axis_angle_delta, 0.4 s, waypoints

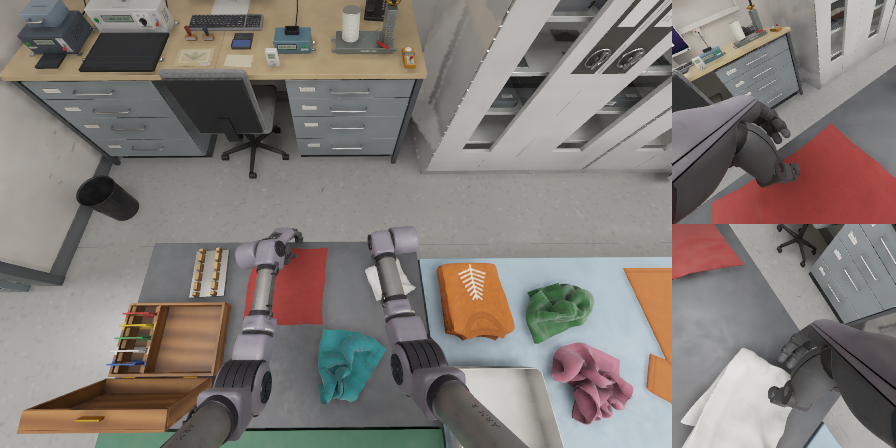R 473 -180 843, -42 -15 -90, 85 30 -44, 38, tips 15 20 124, 23 73 125, 5 73 125, -11 40 66, -27 37 60. L 527 128 862, -8 -28 -96, -97 25 1, 40, tips 15 -19 124, 23 -74 125, 5 -74 125, -11 -40 67, -27 -38 59. Base. Camera 220 -2 1737, 41 -1 -91, -3 -100 0

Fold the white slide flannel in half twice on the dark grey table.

right position: 0.3 0.1 2.6; rotation: 0.35 -0.23 0.91 2.7; thumb: 0.0 0.0 0.0; index: 0.0 0.1 0.0; ring: 0.0 -0.1 0.1; little: 0.0 0.0 0.0
left position: 0.0 0.0 0.0; gripper: 4.0; thumb: 0.0 0.0 0.0; index: 0.0 0.0 0.0; middle: 0.0 0.0 0.0; ring: 0.0 0.1 -0.1; little: 0.0 0.0 0.0
base: 0.0 0.0 0.0
